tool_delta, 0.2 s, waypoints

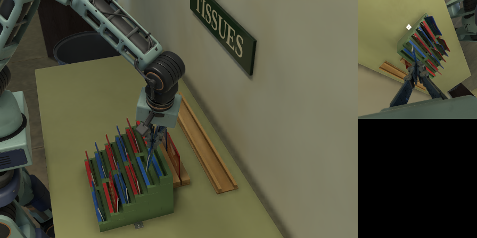R -72 719 836, -14 94 31, -97 -19 13, 1. Base. Camera 971, 0 61 79, 100 1 0

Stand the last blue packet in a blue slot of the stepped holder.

R497506505504515488499 B500500500
